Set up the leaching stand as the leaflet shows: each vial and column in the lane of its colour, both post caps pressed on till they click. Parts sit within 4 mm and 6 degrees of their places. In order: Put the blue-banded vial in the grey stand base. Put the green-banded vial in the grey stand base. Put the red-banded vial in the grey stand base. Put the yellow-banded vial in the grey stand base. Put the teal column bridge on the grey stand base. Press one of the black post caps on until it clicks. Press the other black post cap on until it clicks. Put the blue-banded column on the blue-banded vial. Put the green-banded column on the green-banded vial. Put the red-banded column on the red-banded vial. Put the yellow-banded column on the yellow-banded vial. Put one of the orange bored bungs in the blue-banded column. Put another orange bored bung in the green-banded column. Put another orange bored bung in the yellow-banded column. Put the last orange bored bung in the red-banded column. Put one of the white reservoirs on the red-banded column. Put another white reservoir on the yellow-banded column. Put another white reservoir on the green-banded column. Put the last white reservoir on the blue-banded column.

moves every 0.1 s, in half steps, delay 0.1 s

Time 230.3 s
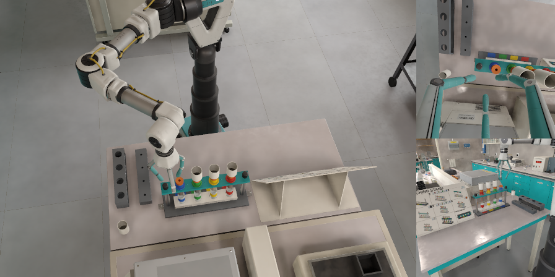C557 R470847425503600499597497475055t500466699i529517700m471517699e411774498

R389572450500500503500
R389570450500500503500
R389572450
R388572449500500503500
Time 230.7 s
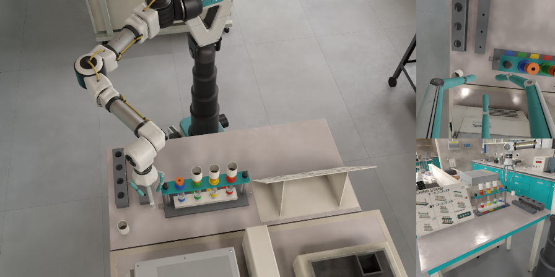C557 R451860416502600500597498475055t500466699i529517700m471517699e409778499

R388572449
R389572450e531530481
R396572455498500504500e543528473
R422574467e547532472
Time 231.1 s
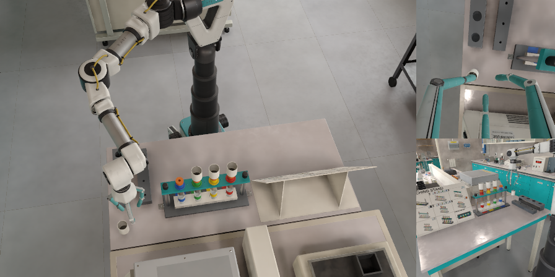C557 R433873407501600501597499475055t500466699i529517700m471517699e413782497

R451570479e543540479
R478550493m500501500e533532483
R490526501
hold
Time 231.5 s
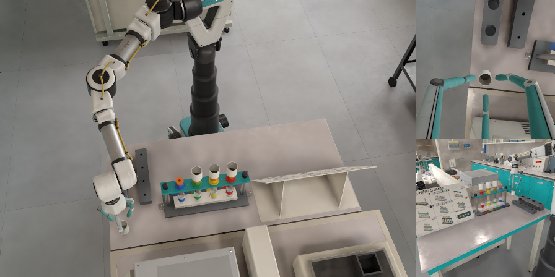C557 R426882404500600500597500475055t500466699i529517700m471517699e417786495

hold
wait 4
R502494506
hold
hold
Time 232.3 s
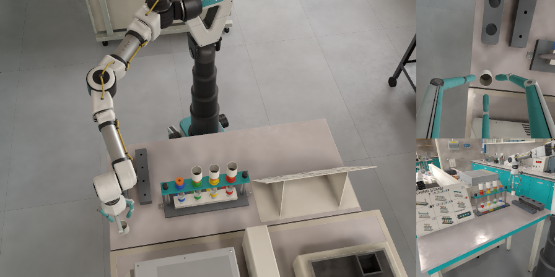C557 R426883404500600500597500475055t500466699i529517700m471517699e417786495

hold
R502512506
R502528506
R504542505
R503544503
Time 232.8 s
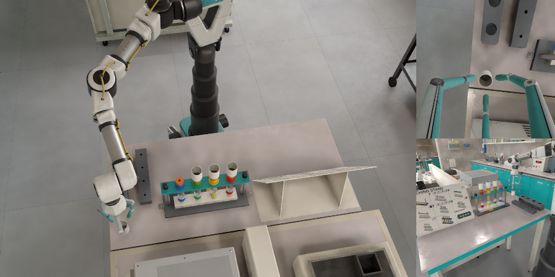C557 R426886404500600500597500475055t500466699i529517700m471517699e418788494

R503542503
R501538504500500500500
R501524504
hold
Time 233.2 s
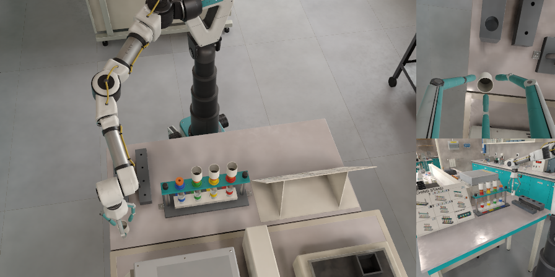C557 R426893404500600500597500475055t500466699i529517700m471517699e422792493

hold
Rt500502500i497498500m502498500
Rt500505500i495497500m504497500
hold
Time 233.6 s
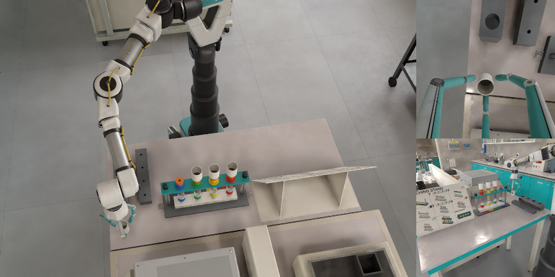C557 R426894404500600500597500475050t500468699i527516700m473516699e422792493

Rt500505500i495497500m504497500
Rt500505500i495497500m504497500
Rt500505500i495497500m504498500
Rt500505500i495497500m504498500
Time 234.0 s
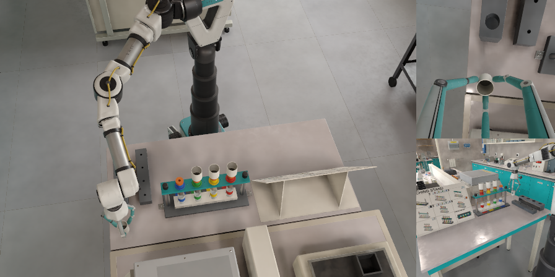C557 R426894404500600500597500475038t500474699i521512700m477513700e422792493

Rt500501500i498498499m502499500
Rt500505498i492495497m508495497
Rt500510497i486492495m514492496
Rt500513496i484491494m516491494
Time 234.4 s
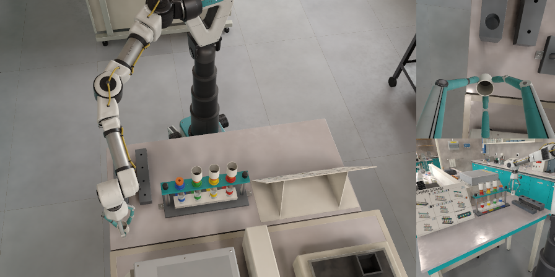C557 R426894404500600500597500475035t500476699i520511699m478512699e422792493

Rt500512497m516491495
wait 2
R502472506
R502444506
R508408509
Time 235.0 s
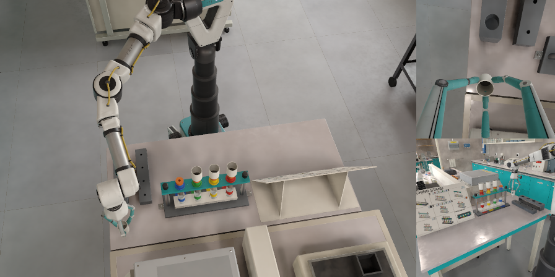C557 R426891404500600500597500475034t500476699i519511699m479512699e420791494

R516384515e466450513
R540378529500498500500e460446518
R561384540e462452520
R584398552500496500500e463460524
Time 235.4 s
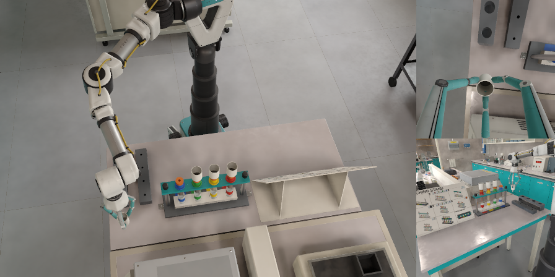C557 R431873407500600499597500475034t500476699i519511699m479512699e412782497

R598410558499496498500
R604416563499496498500
R607418563499496498500
R607420566500494500500
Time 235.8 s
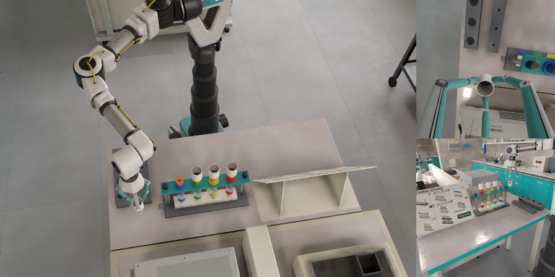C557 R448859416500600498597499477034t500476699i519511699m479512699e407777501

R609422565500494500500
R609422565500494500500e509474495
R607422563
R607422563500496500500
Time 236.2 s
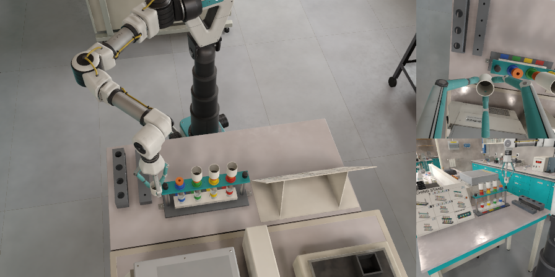C557 R465846426500600497598500481034t500476699i519511699m479512699e408773500

R603428562499496498500
R583462550499496498500
R558498537
R531516521502498499500
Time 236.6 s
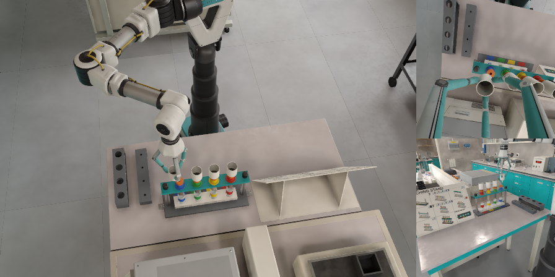C557 R480839434500600496598499483034t500476699i519511699m479512699e411771498

R515514511
hold
hold
hold
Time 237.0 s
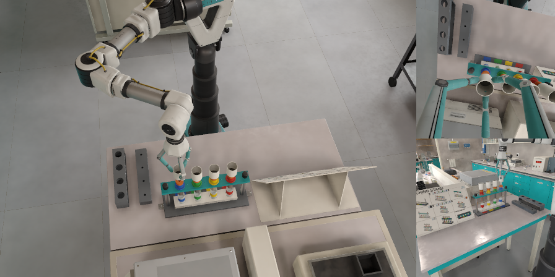C557 R482841435501600497599499483034t500476699i519511699m479512699e411772498

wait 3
R501496502
hold
R501498502
hold
hold
R500500503
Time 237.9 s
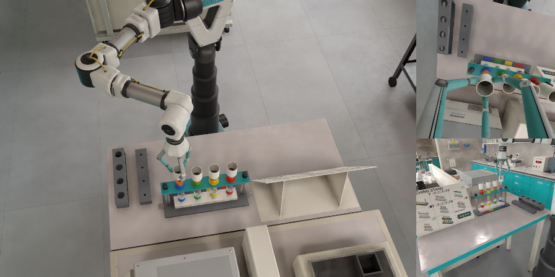C557 R482841435501600497599499483034t500476699i519511699m479512699e412772498

R501504504i484492495m515490495
R501508504500500503500
R503510503
R503512503
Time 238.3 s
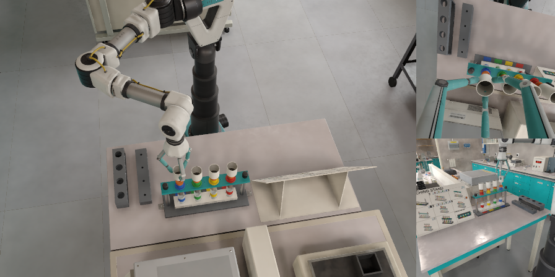C557 R482842435500600497599500483034t500476699i519512699m478511699e412772498

R501512502t500509498i487493497m514493496
R500512503t500507498i490494497m512495496
R501512504
R501512504m511494497
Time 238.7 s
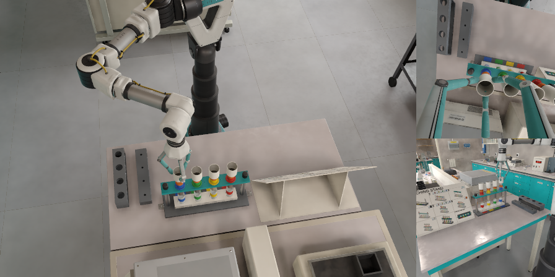C557 R482845435499600497599500483035t500476699i520512700m479512699e412773497

R503512503
R503512503
R501512504
R501512504e498500501
